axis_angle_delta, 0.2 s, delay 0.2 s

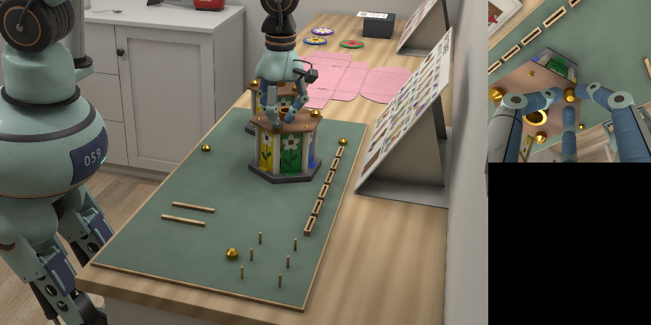R 485 58 155, 0 0 -100, -90 -44 0, 23, tips 0 -19 145, 18 6 146, -17 9 146. Base. Camera 767 -1017 634, -28 84 -46, 95 32 0

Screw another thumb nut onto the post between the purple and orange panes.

position: 1.4 3.1 4.9; rotation: -0.02 0.00 1.00 24.3; gripper: 3.0; thumb: 0.0 -0.4 0.1; index: 0.3 0.6 0.1; middle: -0.3 0.2 0.0
base: 0.0 0.0 0.0
